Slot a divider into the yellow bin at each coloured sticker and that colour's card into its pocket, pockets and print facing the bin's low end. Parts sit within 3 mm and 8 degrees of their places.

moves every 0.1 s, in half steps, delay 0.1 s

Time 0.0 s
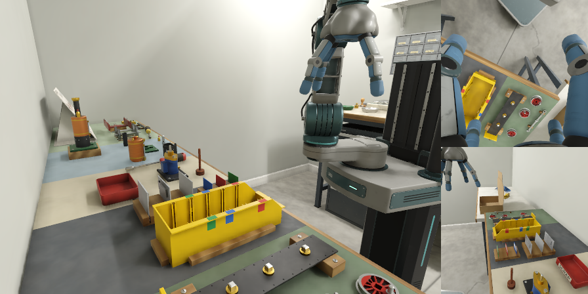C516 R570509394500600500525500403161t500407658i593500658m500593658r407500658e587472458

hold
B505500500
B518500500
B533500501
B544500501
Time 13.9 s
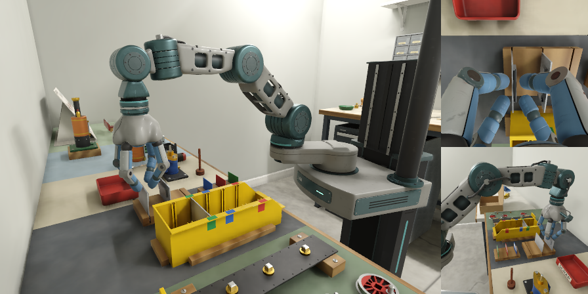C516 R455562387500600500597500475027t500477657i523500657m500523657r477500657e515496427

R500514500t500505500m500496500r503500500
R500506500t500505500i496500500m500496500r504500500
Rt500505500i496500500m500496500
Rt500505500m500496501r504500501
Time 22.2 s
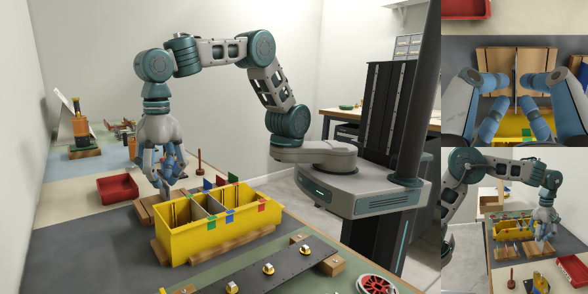C516 R465563393500600500597500476027t500477658i523500657m500523658r477500657e524486434

R500514502t500505500m500495500r504500501
R500506500t500505500i496500500m500495500r504500500
Rt500505500i496500500m500495500r505500500
Rt500505500m500494500r505500500
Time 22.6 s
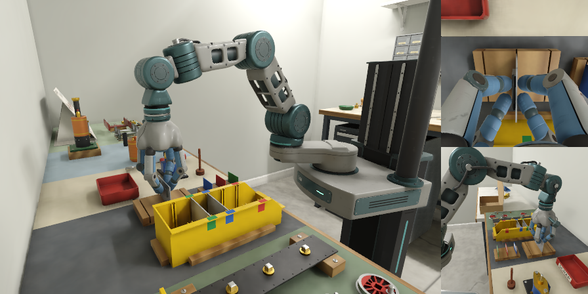C516 R465566393500600500597500475015t500483658i519500657m500517658r481500658e523486434

Rt500500499i496500500m500500499r505500500
Rt500503498i498500499m500495498r503500499
R500498500t500507496i492500496m500489494r508500495
R500490500t500511495i487500493m500484492r513500492
R500470500t500511495i486500492m500483491r514500492
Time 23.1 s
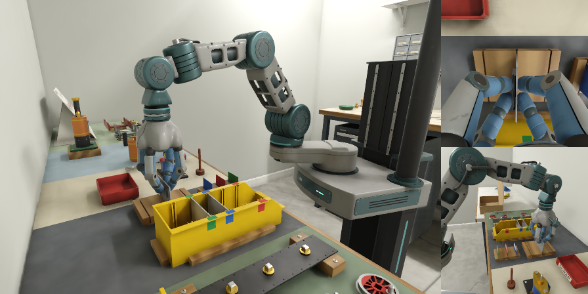C516 R465566393500600500597500476013t500485657i517500657m500516658r484500658e523486434

R500446500e503498508
R500430500500502500500i487500493e506496506
R502424502500504500500
R508436497500514500500
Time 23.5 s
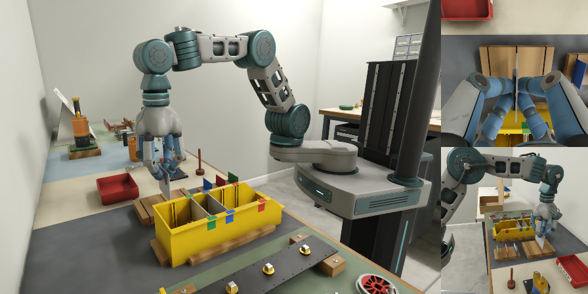C516 R465556393500600500597500475010t500486657i516500656m500515657r485500657e524486435

R518460493500530498500
R528482494500548498500
R537494490500566498500
R545498487500576500500
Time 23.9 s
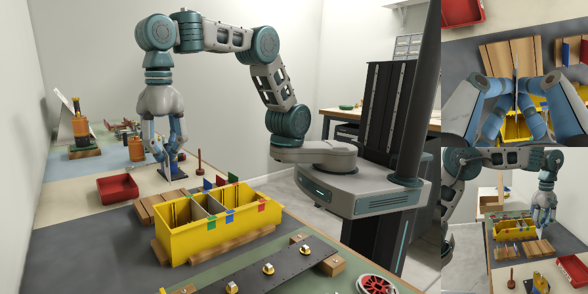C516 R469546392500600500589500455010t500486657i516500656m500515657r485500657e527483435

R547500485500582500500
R547500485500584500500
R547500487500584498500
R549500487500584498500
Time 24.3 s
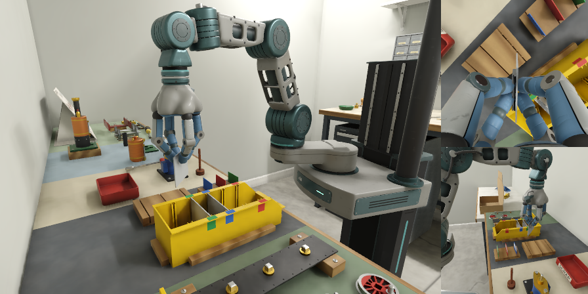C516 R478546389499600500550500413010t500486657i516500656m500515657r485500657e535479435

R547500487500584500500
R547500485500584500500
R547498487500584498500
R547498487500584498500
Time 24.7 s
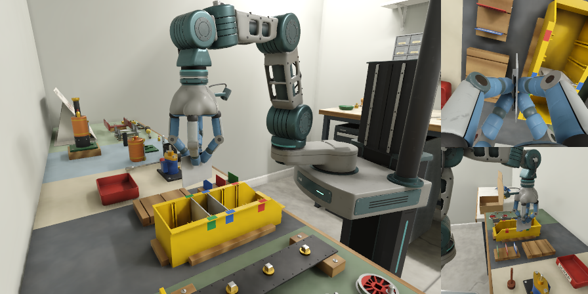C516 R489546387499600500490500400010t500486657i516500656m500515657r485500657e542476436

R547500487500582498500
R547500485500582500500
R547500487500584500500
R547500487498584500500
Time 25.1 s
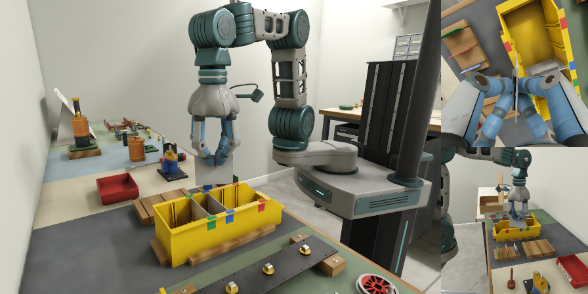C516 R499546384500600500435500424010t500486657i516500656m500515657r485500657e548474436

R547500487498584498500
R547498487500584498500
R545498487500582498500
R541500489500572500500
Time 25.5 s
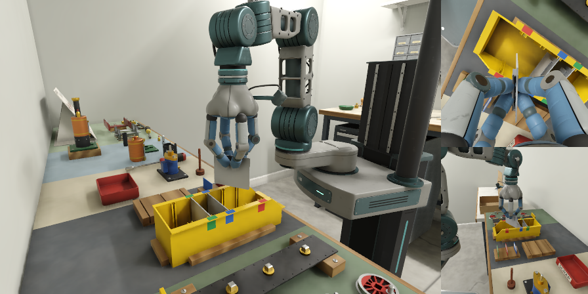C516 R509546381500600500403500476010t500486657i516500656m500515657r485500657e555472436

R533500490500558500500
R522500493500542498500
R512500497500522498500
R506500500500510500500
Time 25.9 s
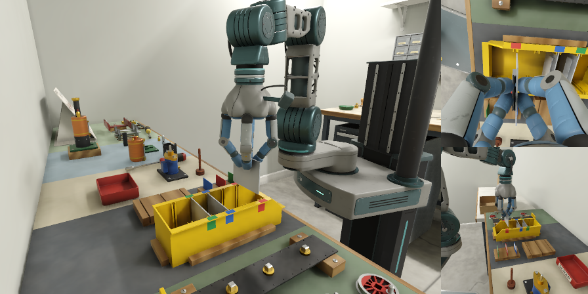C516 R516546379500600500402500520010t500486657i516500656m500515657r485500657e559472436

hold
hold
hold
R498504498502498498500
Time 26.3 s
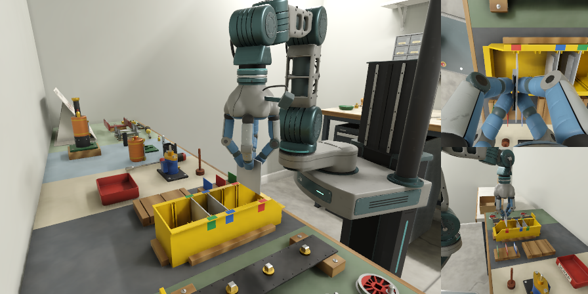C516 R517546379500600500403500524010t500486657i516500656m500515657r485500657e560472436

R500508498
R500512498502498500500
R500514500
R500516500
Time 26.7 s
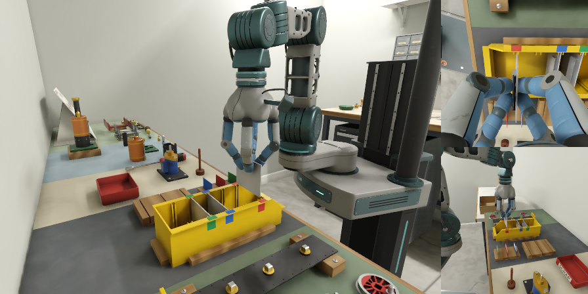C516 R517548378501600501403500523010t500486657i516500656m500515657r485500657e559472435

R500518500
R500524500
R500532500
R500540500
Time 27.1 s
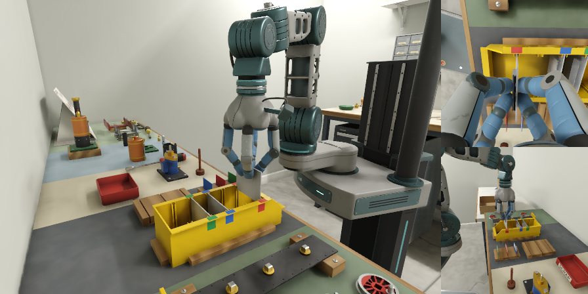C516 R517552378500600501403500523010t500486657i516500656m500515657r485500657e558472434

R500544500
R500542500
R500538500
R500530500
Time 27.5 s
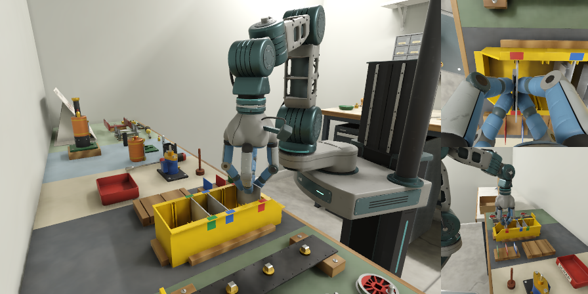C516 R517561378500600501403500523010t500486657i516500656m500515657r485500657e557472432

R500522502e490502499
R500514500
R500508502t500507497i490500495m501487494r510500495
R502504500t500502499i497500498m500496498r503500498
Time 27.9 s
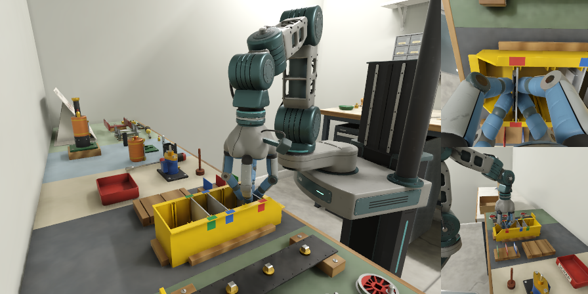C516 R517566378500600501403500523010t500486657i516500656m500515657r485500657e555473431

Rt500499500i501500500m500501500r499500500
Rt500497500i503500500m500503500r497500500
Rt500495500i505500500m500505500r495500500
Rt500492500i508500500m500507500r493500500
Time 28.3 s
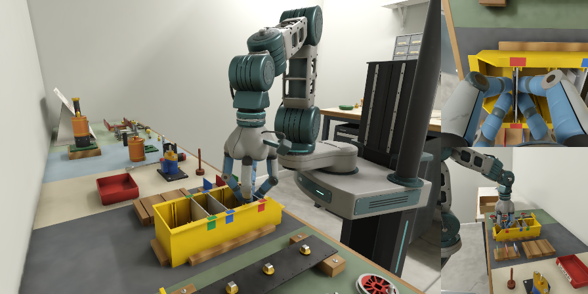C516 R517566378500600501403500523014t500484657i517500657m500517658r484500657e555473432

Rt500493500i508500501m500506500r493500500
Rt500496500i502500501m500503500r497500501
Rt500499500
hold
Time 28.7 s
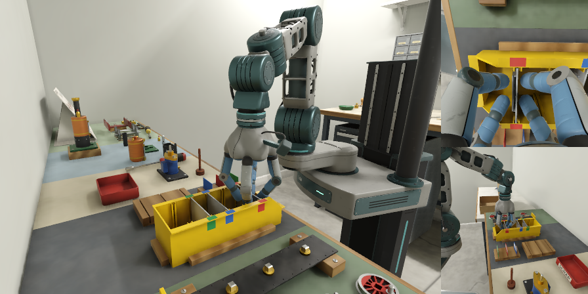C516 R517567378500600501403500523028t500476657i524500657m500523658r477500658e555473431

Rt500501500
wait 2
R500492500
R500482500
R500462500
R498448502
